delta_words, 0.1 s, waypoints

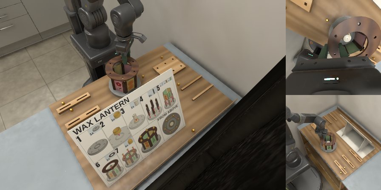R -74 608 627, 1 100 -1, -28 0 -96, 35. Base. Camera 760, 1 83 56, 100 -1 0

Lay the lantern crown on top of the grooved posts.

R down 1 tipaway 0 close 10 B500500500
